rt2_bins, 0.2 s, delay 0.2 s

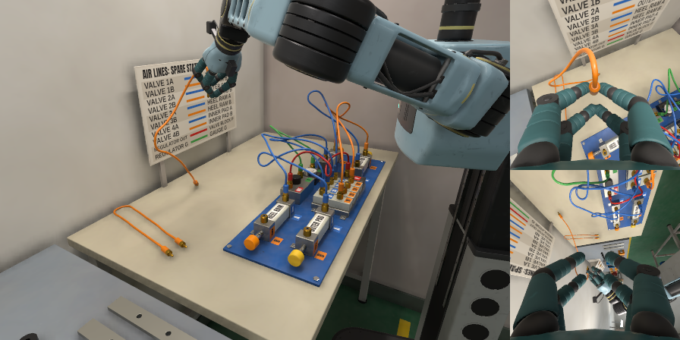R 397 -231 461, 32 56 -77, -87 50 0, 26, tips 19 -21 131, 19 21 131, -19 21 131, -19 -21 131. L 576 37 371, 52 -43 -74, -65 -76 -1, 7, tips 18 11 130, 19 -13 130, -19 -3 130, -19 5 130. Base. Camera 256 772 495, 25 -88 -40, -96 -27 -2

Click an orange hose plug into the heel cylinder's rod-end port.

0 128 128 128 128 128 128 195 128 128 128 128 128 128 128 128 128 128 128 128 102 143 92 130 131 112 255 128 128 128 127 128 128 128 128 128 128 128 128 128 128 128
